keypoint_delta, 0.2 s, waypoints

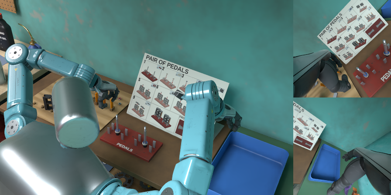R 221 706 756, 0 100 0, 83 0 56, 96, tips 15 -12 123, 21 106 124, 4 106 125. L -146 900 1135, 0 100 0, -60 0 -80, 17, tips 17 -24 106, 17 -69 108, 7 -44 74. Base. Camera 1067, 1 60 80, 100 -1 0

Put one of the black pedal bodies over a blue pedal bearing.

R500500500t500500500 L500500500494501491507501509t501512513i499484514m499495522
